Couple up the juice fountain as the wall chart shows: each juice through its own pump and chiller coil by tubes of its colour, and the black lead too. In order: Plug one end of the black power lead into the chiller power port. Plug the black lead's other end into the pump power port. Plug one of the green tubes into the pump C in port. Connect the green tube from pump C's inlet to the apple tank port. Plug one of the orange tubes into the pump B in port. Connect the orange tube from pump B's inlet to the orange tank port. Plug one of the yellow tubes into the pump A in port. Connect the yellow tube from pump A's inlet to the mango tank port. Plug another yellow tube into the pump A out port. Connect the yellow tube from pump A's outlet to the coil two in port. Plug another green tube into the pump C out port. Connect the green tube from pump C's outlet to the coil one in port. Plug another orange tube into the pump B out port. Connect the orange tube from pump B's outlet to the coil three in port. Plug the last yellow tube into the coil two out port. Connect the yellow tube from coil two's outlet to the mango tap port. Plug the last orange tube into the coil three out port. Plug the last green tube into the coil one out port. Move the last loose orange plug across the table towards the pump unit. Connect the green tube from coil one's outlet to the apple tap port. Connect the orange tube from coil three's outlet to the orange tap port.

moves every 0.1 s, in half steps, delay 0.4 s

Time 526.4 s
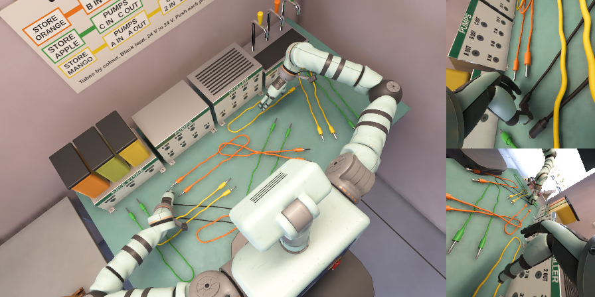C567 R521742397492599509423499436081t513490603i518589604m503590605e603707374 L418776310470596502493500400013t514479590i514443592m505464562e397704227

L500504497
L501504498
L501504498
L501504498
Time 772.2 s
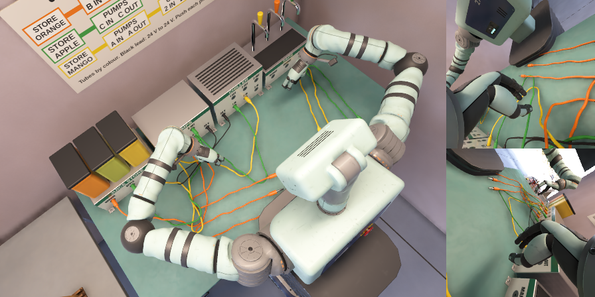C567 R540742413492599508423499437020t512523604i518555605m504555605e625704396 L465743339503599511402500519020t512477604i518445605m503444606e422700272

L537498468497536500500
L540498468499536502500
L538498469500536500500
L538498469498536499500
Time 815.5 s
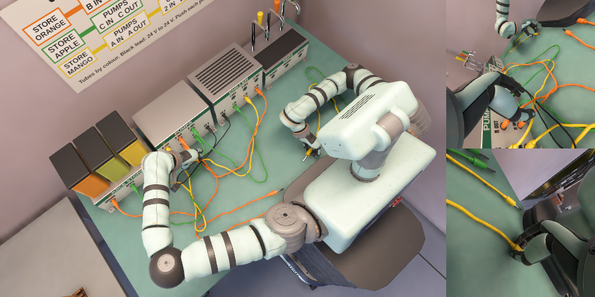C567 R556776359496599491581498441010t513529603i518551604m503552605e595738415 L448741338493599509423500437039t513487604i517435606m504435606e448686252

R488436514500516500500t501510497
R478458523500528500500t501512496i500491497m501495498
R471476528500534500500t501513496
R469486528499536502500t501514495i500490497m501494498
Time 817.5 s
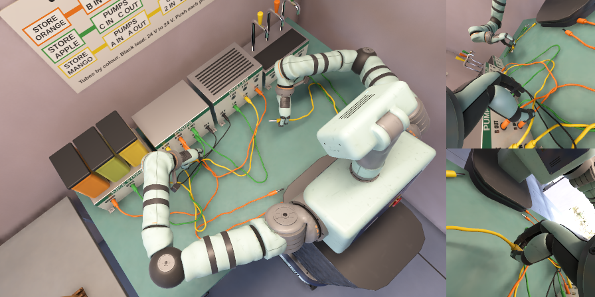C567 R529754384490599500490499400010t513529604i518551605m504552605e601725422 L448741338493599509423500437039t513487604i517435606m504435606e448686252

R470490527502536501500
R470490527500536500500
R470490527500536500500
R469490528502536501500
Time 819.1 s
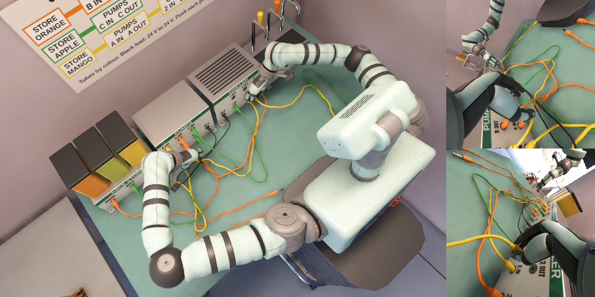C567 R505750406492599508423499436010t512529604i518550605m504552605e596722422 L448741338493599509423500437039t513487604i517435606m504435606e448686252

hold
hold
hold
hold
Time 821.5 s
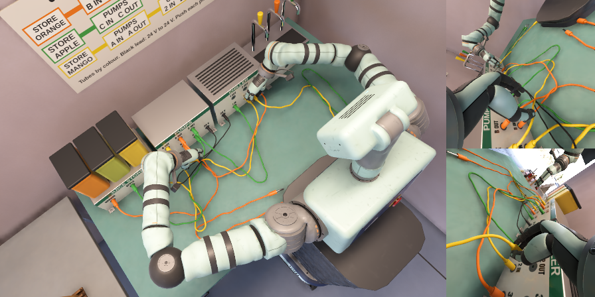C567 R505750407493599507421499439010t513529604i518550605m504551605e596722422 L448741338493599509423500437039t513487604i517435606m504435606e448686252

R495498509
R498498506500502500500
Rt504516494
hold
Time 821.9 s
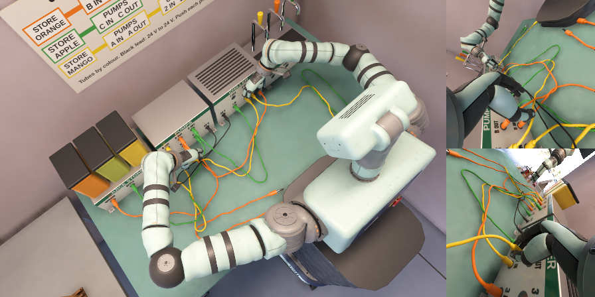C567 R503750409495600506418499443010t513529604i518550605m504552605e594721422 L448741338493599509423500437039t513487604i517435606m504435606e448686252

hold
R499496504t505526488i499484493m500490496
R496496507t506537478i498476488m500486493
R494498511t506537477i498476487m500485493
R490498515t506538476i497475486m500484492
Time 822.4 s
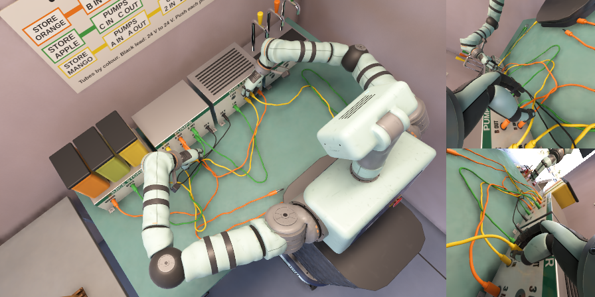C567 R502750410495600506418499443010t513529604i518550605m504552605e593721422 L448741338493599509423500437039t513487604i517435606m504435606e448686252

R489498517i498474486
R487498518
R486498520
R488498521t502538475m496486493
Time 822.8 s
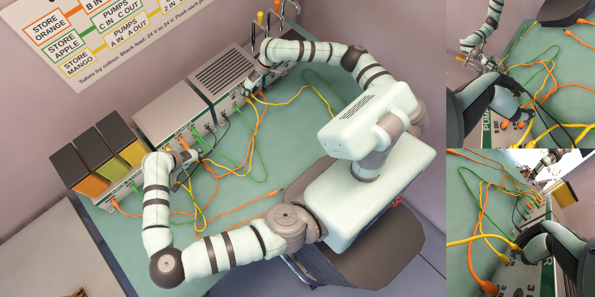C567 R501750411495600506418499443008t514530604i519550605m505551605e592721422 L448741338493599509423500437039t513487604i517435606m504435606e448686252

R492500516
hold
hold
R499498504t501521491i499486494m500492497
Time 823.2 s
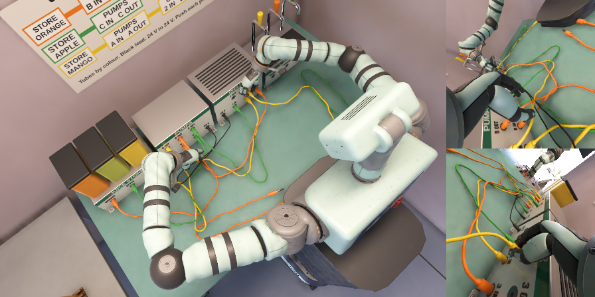C567 R499749414495600506418499443008t517529604i518549604m508551605e589720421 L449741337493599509423500437039t513487604i517435606m504435606e448686252

R502498501t501500500i500499500m501500500
Rt501499500i500501500m501501500
Rt500499500i500502500m500502500
R503498500t500499500i500502500m500502500
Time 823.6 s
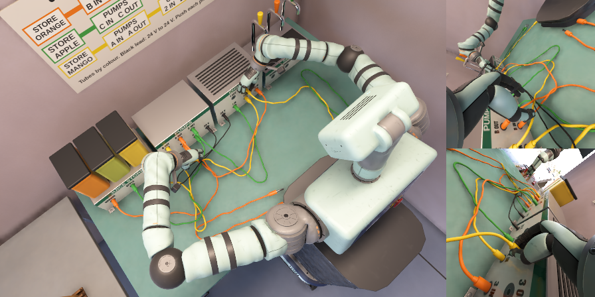C567 R498750415495600506418499443008t516530604i518550605m505551605e588720421 L449741338493599509423500437039t513487604i517435606m504435606e448686252

R504496498t499499500i500502500m500502500
R505486497t500498500i500502500m500502500
R509474492500498500500
R517468488500488500500t498498500m499500500
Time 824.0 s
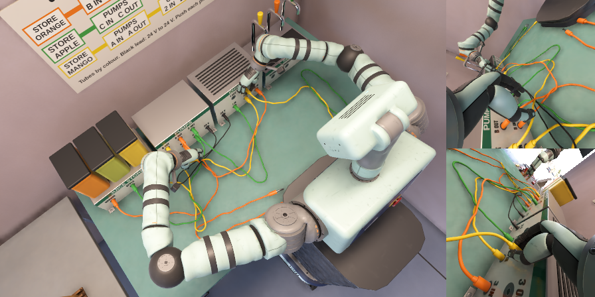C567 R498750415495600506418499443013t517527604i518552605m506553605e589720421 L448742338493599509423500437039t513487604i517435606m504435606e448686252

R527470486500478500500t497498500
R533484486500472500500t497499500m499500500
R536498485500466500500i500501500m499500500
R536504485500464500500t499500500
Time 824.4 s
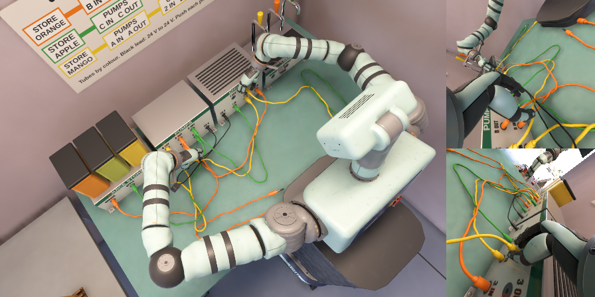C567 R498748415495600506418499443017t517525604i518554605m506555605e589719422 L448741338493599509423500437039t513487604i517435606m504435606e448686252

R534506487500464500500t499500500
R534506487500464500500
R536504485498464499500
R534504487498464499500
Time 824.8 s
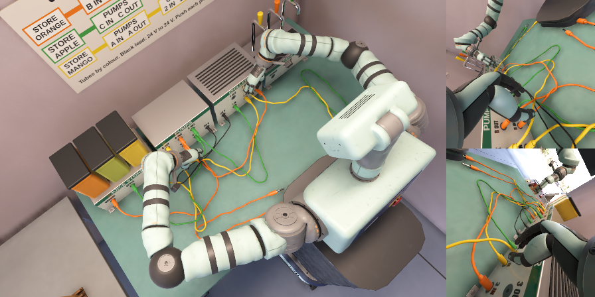C567 R505744411493600505432499427019t514523604i518555605m504555605e592717422 L448741338493599509423500437039t513487604i517435606m504435606e448686252

R534506487500464500500
R536506485500464500500
R536504485500464500500
R534504487500464500500
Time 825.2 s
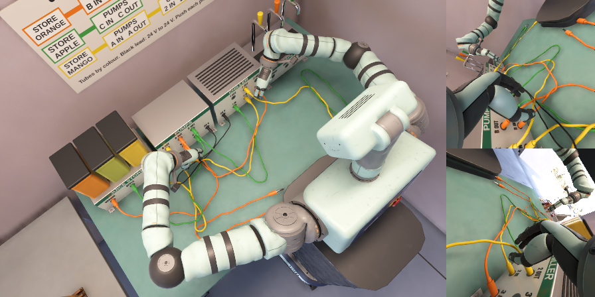C567 R513746408492600503455499411019t513523604i518555605m504555605e594719423 L448741338493599509423500437039t513487604i517435606m504435606e448686252

R536506488500464497500
R534506487500464497500
R534504487500464500500
R534504487500464500500
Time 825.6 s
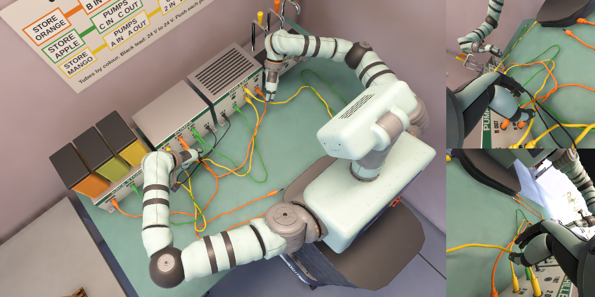C567 R520747405490600501481499402019t513523604i518555605m504555605e596719423 L448741338493599509423500437039t513487604i517435606m504435606e448686252

R534504487500464500500
R534504487500464500500
R536504485500464500500
R534504487500464500500
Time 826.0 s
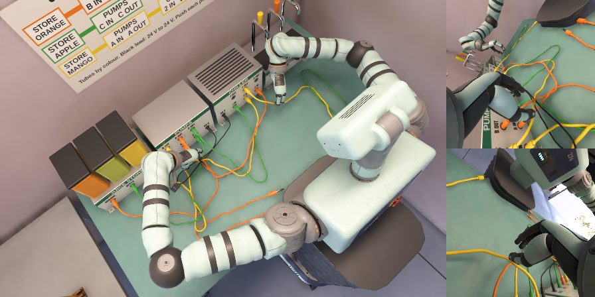C567 R527749403491600499506499400019t513523604i518555605m504555605e597718423 L448741338493599509423500437039t513487604i517435606m504435606e448686252

R533506486498464499500e504446511
R534506487500464500500e504402514 Le502492501
R533504491502468501500e504412508
R521500497500482500500e500454503
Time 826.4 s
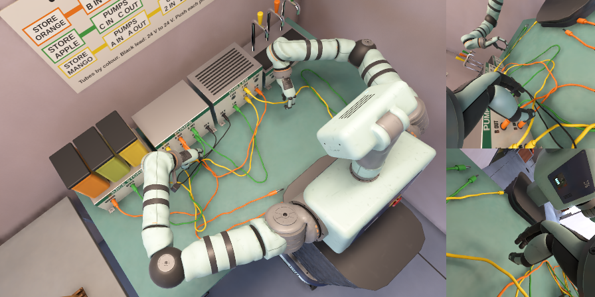C567 R535751399491600496537500407019t513523604i518555605m504555605e599717424 L448741338493599509423500437039t513487604i517435606m504435606e448686252

R508498499
hold
hold
hold
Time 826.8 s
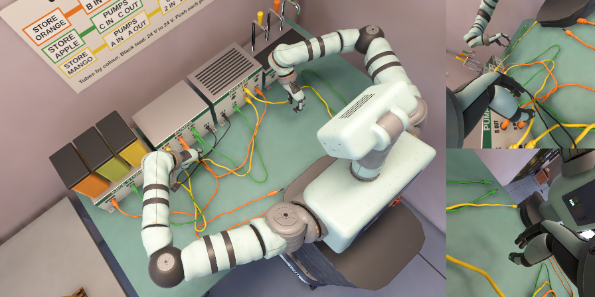C567 R542752397492600494561500420019t513523604i518555605m504555605e600702426 L448741338493599509423500437039t513487604i517435606m504435606e449685252

B499500500
B491500500
B477501500
B463502500
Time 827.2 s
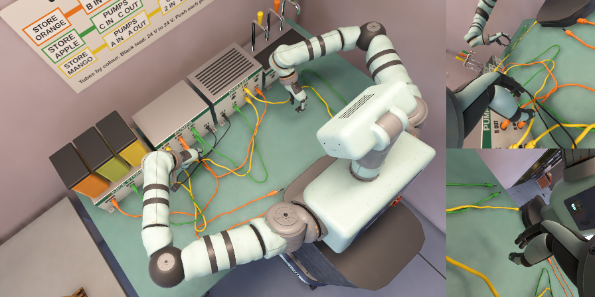C567 R543752397493600494562500422019t513523604i518555605m504555605e600700426 L448741338493599509423500437039t513487604i517435606m504435606e449685252

B453502500
B449502500
B451502500
L498502506 B459502500
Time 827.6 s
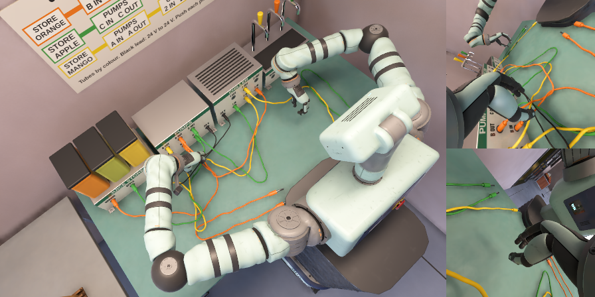C567 R546753392493600493562499422019t513523604i518555605m504555605e603700422 L452742334493599508422500437039t513487604i517435606m504435606e452685248

B473501500
B489500500
hold
hold
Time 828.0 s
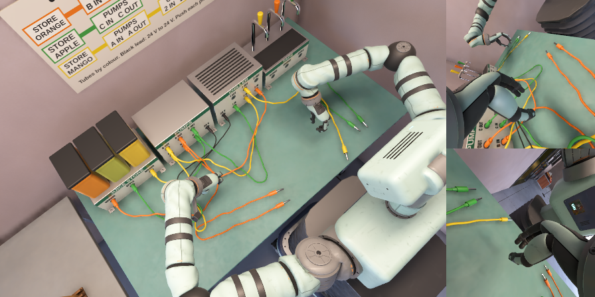C567 R561752373492600494562500422019t513523604i518555605m504555605e616700405 L466741314492599509423500437039t513487604i517435606m504435606e465685231

hold
hold
hold
R503498500
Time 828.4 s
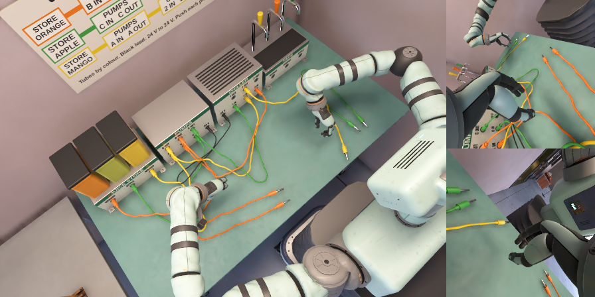C567 R563753371493600493562499422019t513523604i518555605m504555605e620700399 L469742312493599509423500437039t513487604i517435606m504435606e469685226

hold
hold
hold
R506496502500506500500 L514498502500502500500t500498501i500504500m500504500
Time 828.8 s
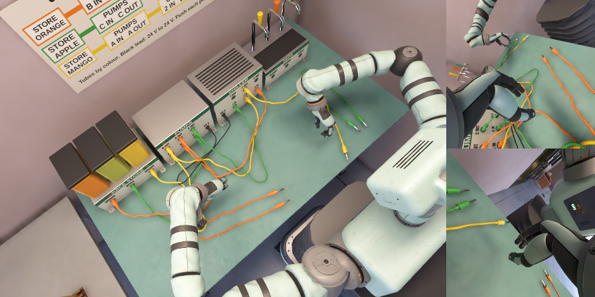C567 R563752370493600494562500422019t513523604i518555605m504555605e620700400 L469741311493599509423500437039t513487604i517435606m504435606e469685225

R509494510500516500500 L529502509500504500500t500492501i500506500m500506500
R515492520500526500500 L553508521500506500500t500493500i500506500
R518490525500532500500 L574512530500510500500i500506500m500506500
R520488527499536502500 L587514533500512500500t500497499i500503499m500502499
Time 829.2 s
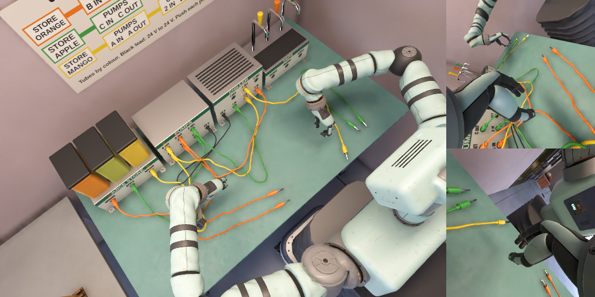C567 R563752371493600494562499421019t513523604i518555605m504555605e620700400 L469742311493599509422500437039t513487604i517435606m504435606e469685226

R519488527499536502500 L596514535500512500500t500492498i500506499m500503499
R519490527500536500500 L597516536500514500500t500499500i500502500m500501500e487510557
R518490528502536501500 L597516536501514498500t500494499i500505499m500503500
R518488528500536500500 L597516536501512498500t500501501i501499500m500501500
